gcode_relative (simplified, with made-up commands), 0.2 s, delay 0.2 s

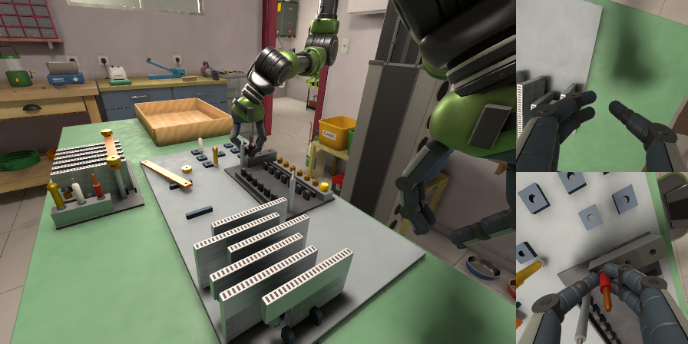R 473 -83 69, -3 2 -100, -94 34 3, 4, tips 0 -11 144, 12 10 146, -12 9 146. L 523 418 178, 0 0 -100, -16 99 0, 16, tips 0 17 145, 12 -16 146, -12 -16 146. Base. Camera 804 479 348, -48 -74 -47, -85 53 2

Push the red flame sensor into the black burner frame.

T1 G91 G1 X3.4 Y-6.6 Z34.8 A0.0 B0.0 C-0.3 S27.4
T1 M100 (thumb) 0.0 -3.4 0.5
T1 M100 (index) 0.0 3.8 0.0
T1 M100 (middle) 0.0 5.0 0.0
T2 G91 G1 X0.0 Y0.0 Z0.0 A0.0 B0.0 C0.0 S16.2
